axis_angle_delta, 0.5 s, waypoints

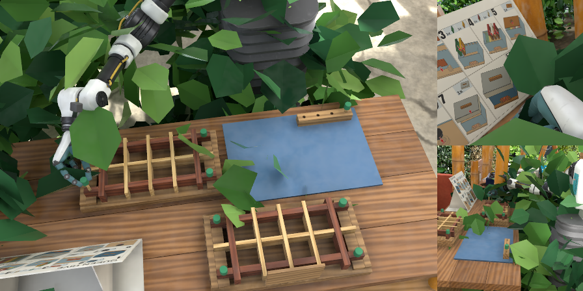R 603 -618 125, 67 43 -60, 55 -84 1, 6, tips 16 32 124, 16 60 125, 7 45 63, -10 43 56, -22 42 51. Base. Camera 1224 -281 1172, -54 4 -84, 12 99 -4

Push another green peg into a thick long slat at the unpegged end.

position: -0.1 0.0 -1.6; rotation: 0.24 0.97 -0.06 0.2; gripper: 0.0; thumb: 0.1 2.2 -0.7; index: 0.3 -2.1 -0.8; middle: 0.0 0.0 0.0; ring: 0.0 0.0 0.0; little: 0.0 0.0 0.0
